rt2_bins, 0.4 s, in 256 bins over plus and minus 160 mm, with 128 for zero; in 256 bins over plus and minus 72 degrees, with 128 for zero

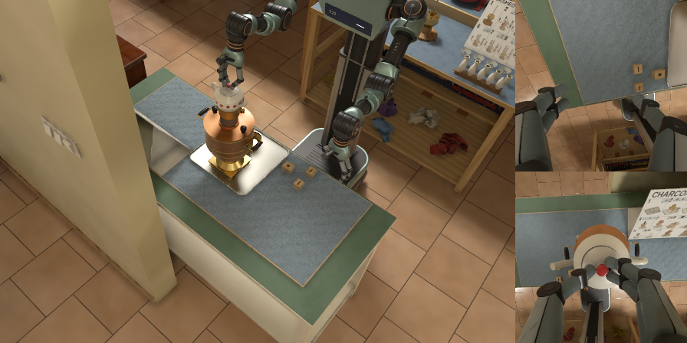R 720 -127 486, 21 -1 -98, 0 -100 1, 13, tips 0 -16 145, 12 13 147, -12 14 146. L 660 333 312, 1 1 -100, -27 -96 -1, 92, tips 0 55 145, 12 -55 146, -12 -54 147. Base. Camera 1679 754 1664, -48 -37 -80, -64 77 4

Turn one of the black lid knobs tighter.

0 126 128 135 128 128 128 220 128 128 128 128 130 128 128 129 128 128 128 128 128 128 128 69 128 128 128 128 128 128 128 128 128 128 128 128
